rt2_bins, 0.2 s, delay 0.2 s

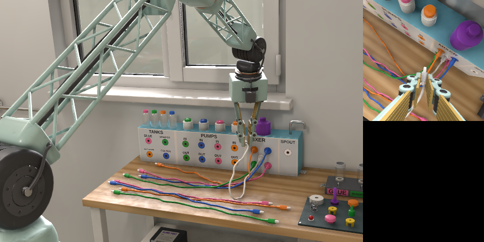R 1023 -174 175, 15 9 -98, 43 -90 -2, 13. Camera -576 -621 761, 88 38 -29, 38 -92 -6

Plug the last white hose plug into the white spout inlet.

0 139 97 118 128 128 101 255
